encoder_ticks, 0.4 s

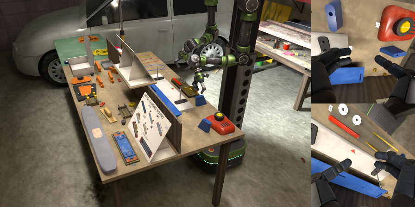R joints -31 -22 120 -39 -90 -102, 332 -154 182, 0 0 -100, -64 77 0, 48, tips 0 -33 130, 12 32 131, -12 32 131. L joints -19 -8 103 -47 -107 -81, 394 212 162, 0 13 -99, 0 99 13, 49, tips 0 33 130, 12 -33 131, -12 -33 131. Torso joints 838. Base. Camera 1344 1624 1154, -33 -77 -54, -92 40 -1
1698,1798,3411,1600,1023,890,48,0,-33,130,12,32,131,-12,32,131,1833,1959,3219,1513,827,1128,49,0,33,130,12,-33,131,-12,-33,131,838,0,0,2048

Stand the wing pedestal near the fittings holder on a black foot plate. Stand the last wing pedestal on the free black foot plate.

1699,1797,3412,1600,1024,889,48,0,-33,129,12,32,131,-12,32,130,1832,1959,3219,1513,826,1129,49,0,33,129,12,-33,131,-12,-33,131,838,-21,115,2049
